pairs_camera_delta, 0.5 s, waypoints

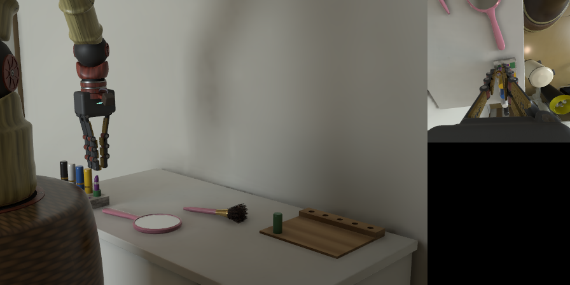R -291 47 1511, 2 98 21, -79 14 -59, 15. Base. Camera 477, -1 -98 -21

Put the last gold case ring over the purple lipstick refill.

position x=-6 y=+9 z=+5 rotation rx=+0.3 ry=+0.0 rz=+0.5 grip=-6 | base forward=+0 left=+0 turn_left=+0.0
